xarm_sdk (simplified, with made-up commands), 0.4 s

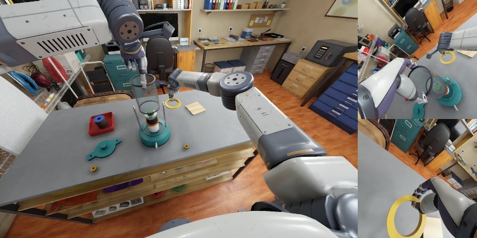R 795 -150 86, 0 0 -100, 100 -4 0, 8, tips 15 34 125, 23 57 126, 7 57 126, -10 42 56, -22 41 51. L 583 -3 348, 2 3 -100, -100 3 -2, 92, tips 16 5 125, 24 -101 125, 6 -102 126, -10 -43 56, -22 -42 51. Base. Camera 129 -21 567, 68 -18 -71, -26 -97 0
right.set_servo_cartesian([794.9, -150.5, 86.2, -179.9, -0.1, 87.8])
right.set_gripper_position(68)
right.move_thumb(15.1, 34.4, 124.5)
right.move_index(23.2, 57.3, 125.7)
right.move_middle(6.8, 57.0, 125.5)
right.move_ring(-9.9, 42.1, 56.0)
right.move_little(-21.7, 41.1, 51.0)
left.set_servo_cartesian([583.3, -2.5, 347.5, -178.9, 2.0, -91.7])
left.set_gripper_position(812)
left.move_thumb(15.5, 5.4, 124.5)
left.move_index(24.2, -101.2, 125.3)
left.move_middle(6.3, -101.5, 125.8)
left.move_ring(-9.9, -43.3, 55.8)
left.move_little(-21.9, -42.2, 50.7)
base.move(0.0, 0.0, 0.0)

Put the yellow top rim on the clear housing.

right.set_servo_cartesian([794.7, -150.4, 86.7, -179.9, -0.1, 87.8])
right.set_gripper_position(0)
right.move_thumb(15.5, 48.3, 119.8)
right.move_index(22.2, 51.1, 123.5)
right.move_middle(6.2, 50.6, 122.6)
right.move_ring(-10.4, 41.6, 56.6)
right.move_little(-21.0, 40.3, 51.7)
left.set_servo_cartesian([579.3, -2.8, 287.6, -176.7, 2.4, -91.7])
left.set_gripper_position(680)
left.move_thumb(16.4, -18.8, 126.4)
left.move_index(22.9, -89.2, 127.7)
left.move_middle(6.4, -89.3, 126.1)
left.move_ring(-10.0, -43.5, 55.8)
left.move_little(-21.4, -41.8, 51.0)
